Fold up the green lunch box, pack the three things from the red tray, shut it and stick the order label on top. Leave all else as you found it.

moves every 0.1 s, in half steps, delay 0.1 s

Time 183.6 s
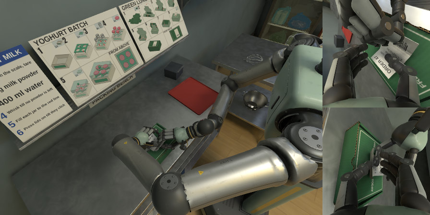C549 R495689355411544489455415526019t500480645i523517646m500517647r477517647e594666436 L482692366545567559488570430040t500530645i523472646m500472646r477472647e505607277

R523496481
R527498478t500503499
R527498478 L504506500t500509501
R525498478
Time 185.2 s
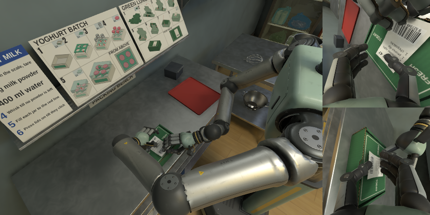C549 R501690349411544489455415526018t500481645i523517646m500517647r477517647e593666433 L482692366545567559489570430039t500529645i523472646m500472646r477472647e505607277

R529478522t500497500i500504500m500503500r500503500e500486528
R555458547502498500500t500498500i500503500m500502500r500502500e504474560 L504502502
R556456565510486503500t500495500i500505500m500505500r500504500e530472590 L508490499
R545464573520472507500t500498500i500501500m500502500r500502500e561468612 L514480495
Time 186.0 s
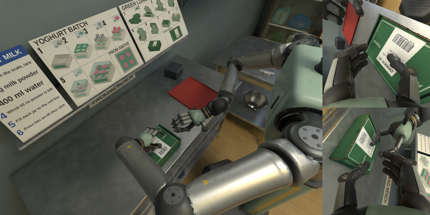C549 R516677373414542471459409492029t500476645i523522646m500523647r477523647e607652465 L488688362545567559489570430045t500535646i523472646m500472646r477472647e507606270

R534476590532454496500t500496500i500504500m500504500r500504500e551378585 L508520495
R534480590533456484500t500498500i500502500m500502500r500501500e536376566 L504524498
R534484588533460478500t500495500i500504500m500504500r500504500e523386545 L502516500
R534484586535462476500t500498500i500501500m500501500r500502500 L504504500t500501500
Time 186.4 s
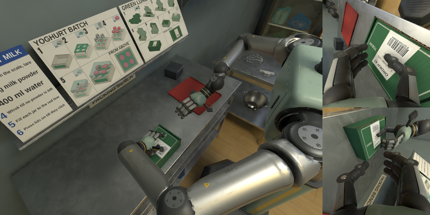C549 R524672394431557455464419453036t500472645i523526646m500526647r477526647e621622486 L489692360545567559489570430037t500527644i523472646m500472646r477472647e508607269

R532482590536462474500t500495500i500504500m500504500r500505500 L508484497t500503501e502490496
R529482584533464476500i500504500m500504500 L511468491t500504501e505480486
R521488551519478485500 L525470478
L538482468t500501500
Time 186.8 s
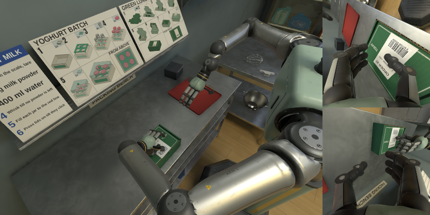C549 R529670409450575456468437430044t500469645i523530647m500530647r477530647e622609489 L491689359545567559489570430039t500529645i523472646m500472646r477472647e508605267

L530502474
L517518485
L508526494
L502528500
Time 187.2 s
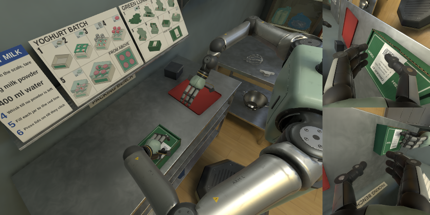C549 R530670410452576456467438428046t500468645i523531647m500531647r477531647e622607489 L496691354545567560489570430040t500530645i523472646m500472646r477472647e511606260

L502518502
L502504498
L500484496
L492462493t500505501
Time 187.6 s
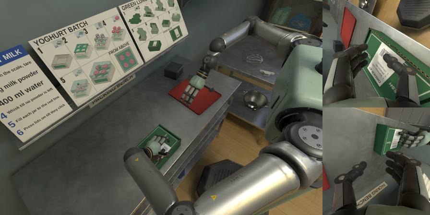C549 R530670410452576456467438428046t500468645i523531647m500531647r477531647e622607489 L496693354545567559489570430036t500526644i523472646m500472646r477472647e511607261

L471446488
L455444479t500501500
L444444475
L440448472t500501500i500499500m500499500r500499500
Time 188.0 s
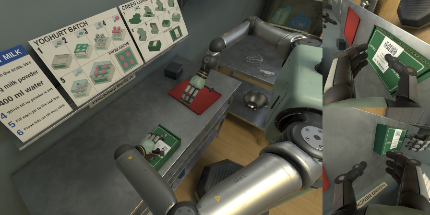C549 R530670410452576456467438428046t500468645i523531647m500531647r477531647e622607489 L488682350545567560489570430040t500530645i523472646m500472646r477472647e511603260

L438450468501506508500e486458529
L437452462499512516500t500502500i500498500m500498500r500498500
L437454456499516522500t500503500i500497500m500497500r500497500
L445462455502518526500t500502500
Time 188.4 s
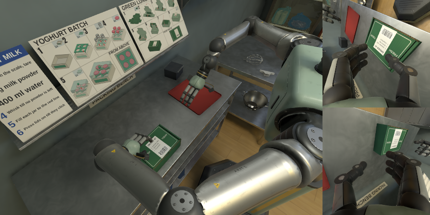C549 R530670410452576456467438428046t500468645i523531647m500531647r477531647e622607489 L474671342543570557479569431042t500531645i523471646m500471646r477471647e509594265

L468478472501512518500
hold
hold
hold
